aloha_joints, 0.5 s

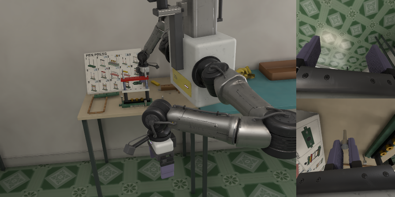R joints 50 120 -108 105 -70 28 -38, 94 -682 862, 14 1 -99, -11 99 -1, 14. L joints 65 90 -61 130 93 -93 41, 340 419 1049, 0 0 -100, 0 -100 0, 94. Torso joints 343. Base. Camera 545 1091 1628, -23 -86 -45, -95 30 -8
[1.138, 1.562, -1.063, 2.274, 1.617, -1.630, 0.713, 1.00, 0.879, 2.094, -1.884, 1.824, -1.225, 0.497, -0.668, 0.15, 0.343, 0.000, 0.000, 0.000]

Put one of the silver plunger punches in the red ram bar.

[1.139, 1.562, -1.062, 2.273, 1.617, -1.631, 0.713, 1.00, 0.848, 2.238, -1.607, 2.068, -1.282, 0.749, -0.978, 0.00, 0.343, 0.000, 0.000, 0.000]
